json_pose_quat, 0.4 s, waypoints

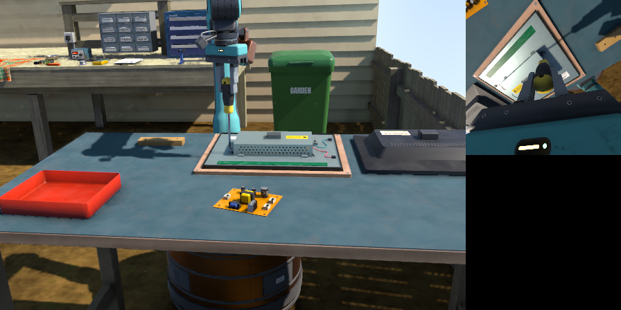R 491 70 1059, -1 0 -100, -47 -88 0, 31. Base. Camera 1706 240 1296, -93 -12 -33, -12 99 -4
{"arm": {"position": [0.491, 0.070, 1.059], "rotation": [0.000, 0.970, -0.243, -0.006], "gripper": 0.031}, "base": [0.000, 0.000, 0.000]}

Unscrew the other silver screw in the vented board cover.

{"arm": {"position": [0.490, 0.069, 1.059], "rotation": [-0.004, 0.727, -0.687, -0.003], "gripper": 0.000}}
